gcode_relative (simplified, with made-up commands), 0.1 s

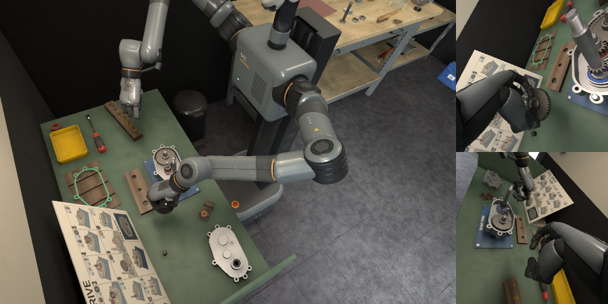R 535 -135 1014, 1 0 -100, 58 81 0, 7, tips 17 30 108, 25 63 109, 6 44 75, -13 40 66. L 597 215 939, 11 21 -97, -84 54 1, 10, tips 17 -26 109, 25 -62 109, 6 -45 63, -13 -42 57. Base. Camera 683 600 1807, -37 -44 -82, -85 52 10

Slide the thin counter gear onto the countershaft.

T2 G91 G1 X-4.1 Y-20.3 Z7.9 A0.3 B0.4 C0.3 S0.0
